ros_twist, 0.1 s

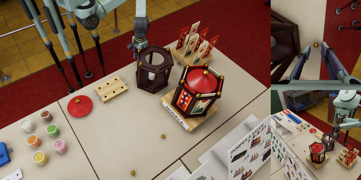R 591 34 54, 0 0 -100, -95 32 0, 34. Base. Camera 1018 -648 902, -30 46 -84, 82 57 2

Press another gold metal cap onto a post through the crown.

twist: {linear: {x: 0.004, y: 0.003, z: -0.080}, angular: {x: 0.00, y: 0.00, z: 0.00}}
gripper: {position: 0.034}
cmd_vel: {linear: {x: 0.000, y: 0.000}, angular: {z: 0.00}}
